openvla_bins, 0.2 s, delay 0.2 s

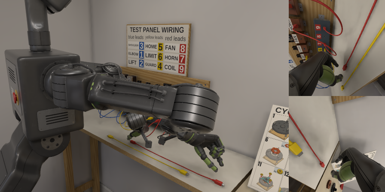R 252 239 795, 50 82 -27, 68 -18 71, 16, tips 15 25 125, 15 69 126, 7 43 74, -10 40 66, -22 38 59. L -53 188 1074, -53 53 66, -70 17 -69, 16, tips 16 -25 124, 15 -69 126, 6 -44 74, -10 -40 66, -22 -40 59. Base. Camera 509, 1 -96 -27

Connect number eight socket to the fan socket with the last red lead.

128 128 128 128 128 128 41 128 128 128 128 128 128 128 128 128 128 128 128 128 128 128 128 128 128 128 128 128 42 128 128 128 128 128 128 128 128 128 128 128 128 128 128 128 128 128 128
